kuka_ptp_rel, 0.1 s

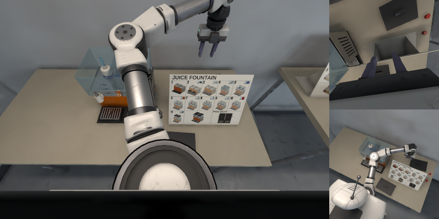R joints -21 103 85 80 78 97 121, 788 -195 343, 0 0 -100, -1 -100 0, 44. Torso joints 669. Base. Head 0 58. Camera 239 -1 726, 53 0 -85, 0 -100 0

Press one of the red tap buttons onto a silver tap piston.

PTP_REL {A1 0.01, A2 0.02, A3 -0.01, A4 0.04, A5 0.00, A6 0.01, A7 -0.05}
SET_base({forward 11.9, left -17.4, turn_left -0.01})
